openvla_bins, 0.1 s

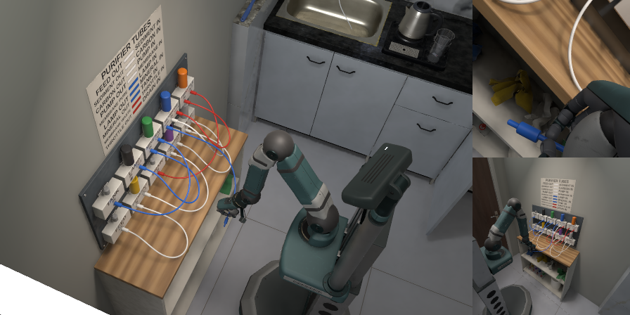R -34 246 1955, 10 58 81, -93 -25 28, 0, tips 18 38 107, 19 53 109, 7 45 63. Base. Camera 2517, 6 -59 -80

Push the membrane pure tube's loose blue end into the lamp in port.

128 125 112 114 142 141 0 128 128 128 128 128 128 128 128 128 128 128 128
